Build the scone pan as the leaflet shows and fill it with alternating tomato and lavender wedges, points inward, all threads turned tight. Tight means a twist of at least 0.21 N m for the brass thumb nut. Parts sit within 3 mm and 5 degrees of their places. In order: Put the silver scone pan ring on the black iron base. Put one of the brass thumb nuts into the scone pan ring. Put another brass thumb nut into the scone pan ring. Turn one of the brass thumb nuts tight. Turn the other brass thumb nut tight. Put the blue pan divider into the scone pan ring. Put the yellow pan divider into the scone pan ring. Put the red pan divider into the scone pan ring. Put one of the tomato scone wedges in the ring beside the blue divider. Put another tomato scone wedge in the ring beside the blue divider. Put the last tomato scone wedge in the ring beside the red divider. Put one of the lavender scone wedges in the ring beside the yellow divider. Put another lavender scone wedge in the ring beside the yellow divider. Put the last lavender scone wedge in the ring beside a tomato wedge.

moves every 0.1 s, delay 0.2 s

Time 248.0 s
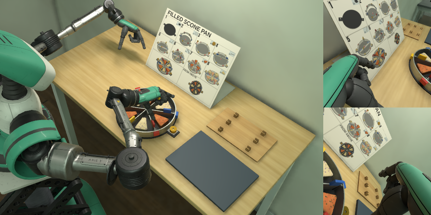C548 R506747473559580498565454560071t515488623i515603624m507543574r490540566l479539559e482709376 L469754575504574432400498491071t515512623i515395624m506457574r490460566l479461560e377736557

R525487472512501500500
R519490479509501500500
R511495488505501500500
hold
hold
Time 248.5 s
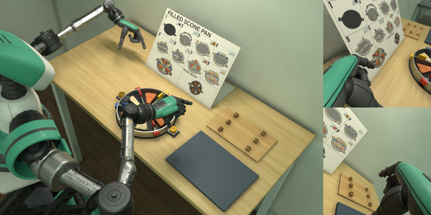C548 R521739458560578515565441547071t515488623i515603624m507543574r490540566l479539559e471713352 L469754575504574433400498491071t515512623i515395624m506457574r490460566l479461560e377736557

hold
hold
hold
hold
hold
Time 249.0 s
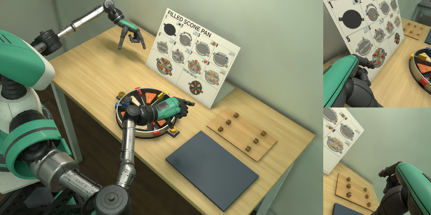C548 R522739457560578516566440545071t515488623i515603624m507543574r490540566l479539559e470713351 L469754575504574433400498491071t515512623i515395624m506457574r490460566l479461560e377736557

hold
hold
hold
hold
hold
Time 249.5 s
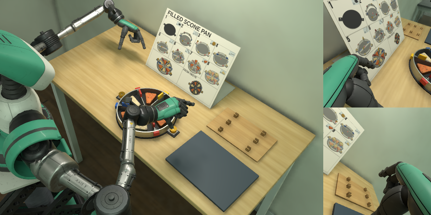C548 R522739457560578516566440545071t515488623i515603624m507543574r490540566l479539559e470713351 L469754575504574433400498491071t515512623i515395624m506457574r490460566l479461560e377736557

hold
hold
hold
hold
hold
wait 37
done
